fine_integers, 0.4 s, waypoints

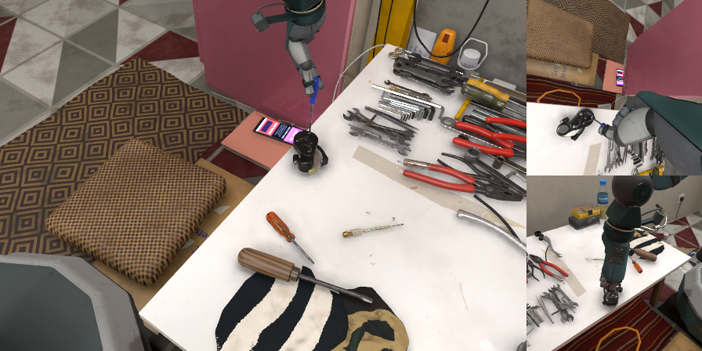R 678 -245 544, -16 -56 -81, 58 61 -54, 0, tips 28 42 123, 18 60 107, 4 48 120. Camera 80 -556 1086, 53 37 -76, 58 -82 0
67779,-24532,54421,9852,27881,-9458,0,2814,4186,12338,1824,5951,10730,418,4757,12006

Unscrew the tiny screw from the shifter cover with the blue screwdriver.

68020,-23680,54124,4940,28126,-10058,0,2064,4488,12274,1792,5921,10690,440,4650,11964
